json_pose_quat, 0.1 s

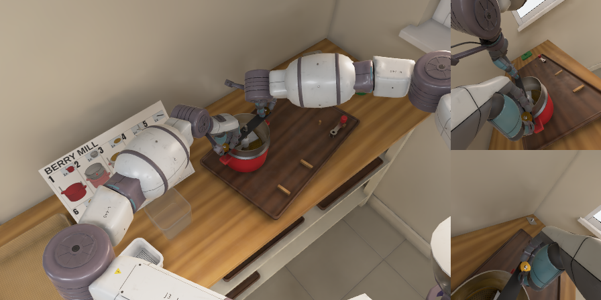R 827 -2 179, 0 0 -100, 65 -76 0, 22, tips 21 36 153, 34 78 154, 9 79 155. L 722 181 178, 1 1 -100, -51 86 0, 21, tips 23 -36 153, 34 -76 154, 9 -79 155. Base. Camera 65 381 1146, 54 -17 -82, -32 -95 -2
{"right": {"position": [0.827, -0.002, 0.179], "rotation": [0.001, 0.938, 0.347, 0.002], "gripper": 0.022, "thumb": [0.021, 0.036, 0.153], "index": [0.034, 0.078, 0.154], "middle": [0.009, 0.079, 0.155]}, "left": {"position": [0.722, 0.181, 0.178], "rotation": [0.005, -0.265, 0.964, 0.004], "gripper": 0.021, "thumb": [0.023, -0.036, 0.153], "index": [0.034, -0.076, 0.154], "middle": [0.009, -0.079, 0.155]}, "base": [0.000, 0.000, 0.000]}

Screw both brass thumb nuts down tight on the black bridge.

{"right": {"rotation": [0.004, 0.976, 0.217, -0.004], "gripper": 0.007, "thumb": [0.023, 0.043, 0.152], "index": [0.034, 0.076, 0.154], "middle": [0.009, 0.077, 0.154]}, "left": {"position": [0.723, 0.181, 0.177], "rotation": [0.000, -0.137, 0.991, 0.000], "gripper": 0.006, "thumb": [0.020, -0.043, 0.151], "index": [0.034, -0.075, 0.154], "middle": [0.008, -0.075, 0.153]}}
